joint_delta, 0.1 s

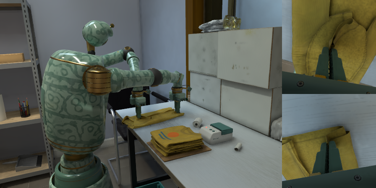R joints 101 -16 -109 26 133 -93 62, 639 36 776, 0 1 -100, 13 -99 -1, 3. L joints 121 14 -120 122 110 -71 131, 379 42 787, -1 1 -100, 12 -99 -1, 4. Torso joints 193. Base. Camera -52 -1160 1228, 34 91 -24, 93 -37 -6

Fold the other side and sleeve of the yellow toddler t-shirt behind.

R492490501478497500490503 L489502491501481505504503 B500500500
